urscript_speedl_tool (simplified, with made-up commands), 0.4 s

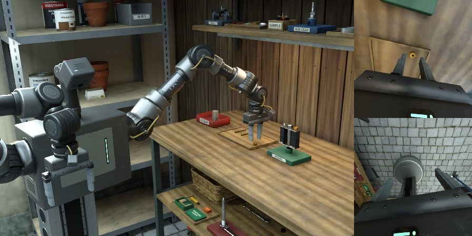R -317 523 973, 0 100 0, -76 0 -65, 110. L 333 631 1648, 0 100 0, -87 0 -49, 34. Base. Camera 679, -1 30 95, 100 4 0

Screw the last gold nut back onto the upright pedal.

right: speedl(in_tool([0.000, 0.000, 0.000, 0.00, 0.00, 0.00]), a=5)
right: rq_move(0)
left: speedl(in_tool([0.001, -0.001, 0.048, 0.00, 0.00, 0.00]), a=5)
left: rq_move(175)
set_base([0.000, 0.000, 0.000])
